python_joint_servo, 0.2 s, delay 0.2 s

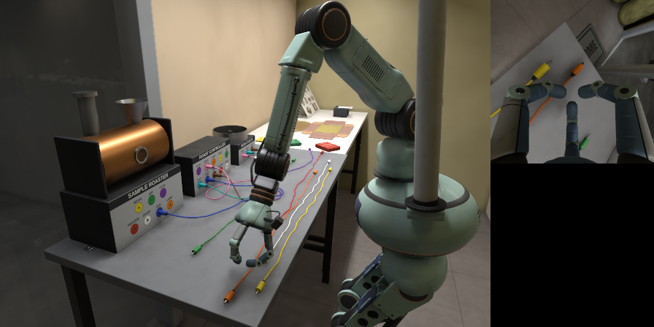R joints -48 39 118 -50 -18 77, 285 467 57, 9 57 -81, 92 27 30, 21, tips 0 -18 133, 16 9 133, -16 9 133. Torso joints 287. Base. Camera 4 1033 534, 40 -85 -34, -91 -42 -1
arm.servo_j([-0.836, 0.681, 2.061, -0.880, -0.323, 1.352])
arm.gripper.move(0.021)
arm.move_thumb(0.000, -0.018, 0.133)
arm.move_index(0.016, 0.009, 0.133)
arm.move_middle(-0.016, 0.009, 0.133)
torso.move(0.287)
base.move(0.000, 0.000, 0.000)

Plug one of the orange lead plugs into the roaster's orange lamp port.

arm.servo_j([-0.839, 0.691, 2.050, -0.889, -0.322, 1.357])
arm.move_index(0.016, 0.010, 0.133)
arm.move_middle(-0.016, 0.009, 0.132)
